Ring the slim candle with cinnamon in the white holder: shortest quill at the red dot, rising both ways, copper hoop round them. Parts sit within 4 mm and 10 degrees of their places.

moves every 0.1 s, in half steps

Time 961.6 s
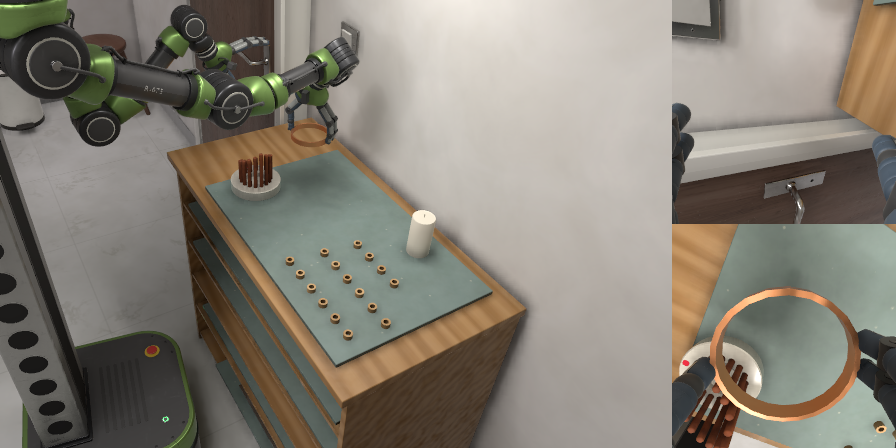C539 R497697590500600500591500458099t500442645i512558646m488558646e450642522 L455675638577538552469593479126t500575645i512426647m488426647e361690574

R482498490515470485500
R480500490523482475500
R479500487528486468500
R479498487530482465500
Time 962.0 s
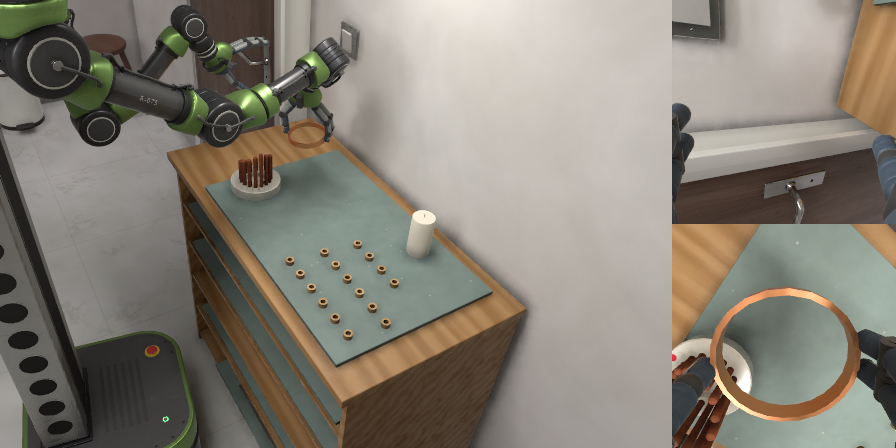C539 R495697589508599509596495473099t500442645i512558646m488558646e445653518 L455675638577538552469593479126t500575645i512426647m488426647e360690574

R479498489527478466500
R479498489524472464500
R480500492519470465500
R480500492515466465500
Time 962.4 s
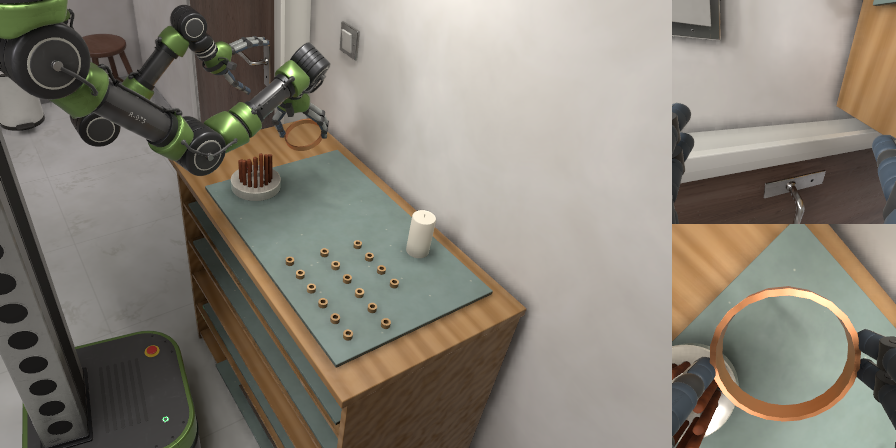C539 R492697588527592528596477485099t500442645i512558646m488558646e436666511 L455675638577538552469593479126t500575645i512426647m488426647e361690575

R482500492510466465500
R482500490508464464500
R484500491506464466500
R484500491504462465500
